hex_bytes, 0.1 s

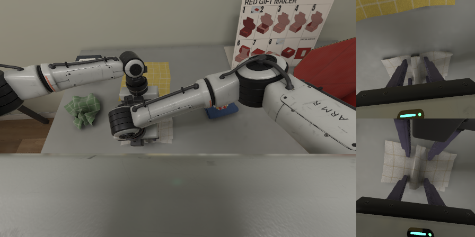R -128 549 203, -1 98 21, 100 0 6, 52. L -133 550 284, 1 98 -21, 100 0 5, 52. Base. Head 0 62. Camera 565, 0 88 47, 100 0 0

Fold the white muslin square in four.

7FF805800800800800ABD800800800800800800AC0800800800800800
